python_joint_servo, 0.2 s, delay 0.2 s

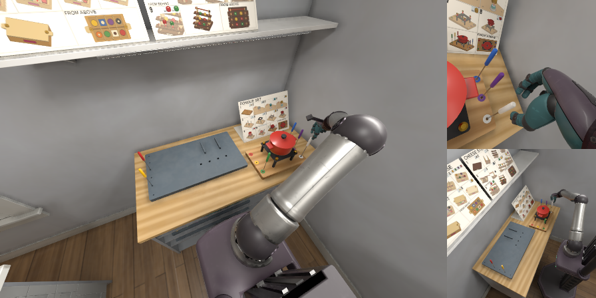R joints 77 50 18 69 2 25 -25, 384 -610 231, 3 -4 -100, 69 -72 6, 34, tips 15 22 125, 24 71 125, 6 72 125, -10 40 66, -22 39 60. Torso joints 809. Base. Camera 13 120 832, 60 -26 -76, -39 -92 0
arm.servo_j([1.344, 0.877, 0.320, 1.196, 0.034, 0.433, -0.442])
arm.gripper.move(0.034)
arm.move_thumb(0.015, 0.022, 0.125)
arm.move_index(0.024, 0.071, 0.125)
arm.move_middle(0.006, 0.072, 0.125)
arm.move_ring(-0.010, 0.040, 0.066)
arm.move_little(-0.022, 0.039, 0.060)
torso.move(0.809)
base.move(0.000, 0.000, 0.000)

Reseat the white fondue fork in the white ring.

arm.servo_j([1.346, 0.903, 0.322, 1.200, 0.033, 0.407, -0.450])
arm.gripper.move(0.024)
arm.move_thumb(0.015, 0.027, 0.125)
arm.move_index(0.024, 0.066, 0.125)
arm.move_middle(0.006, 0.067, 0.125)
arm.move_little(-0.022, 0.039, 0.059)
